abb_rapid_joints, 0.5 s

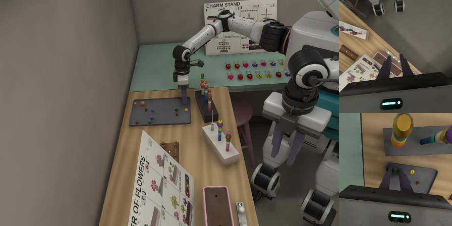R joints 106 118 -115 113 -101 83 48, 225 -558 17, 0 0 -100, 77 64 0, 26. L joints 112 4 -88 57 107 -105 55, 520 20 298, 0 0 -100, 0 100 0, 30. Torso joints 334. Base. Camera 1020 138 864, -53 -54 -66, -66 75 -9
T_ROB_R: MoveAbsJ [105.6,117.6,-114.6,112.5,-100.6,83.0,47.5], vmax, fine, tool0;
T_ROB_R: g_MoveTo 26.0;
T_ROB_L: MoveAbsJ [112.0,4.3,-88.4,56.7,106.9,-104.7,54.9], vmax, fine, tool0;
T_ROB_L: g_MoveTo 30.3;
Set_torso [334.3];
Set_base [0.0,0.0,0.0];

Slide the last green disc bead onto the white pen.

T_ROB_R: g_MoveTo 0.0;
Set_base [0.3,0.0,0.0];
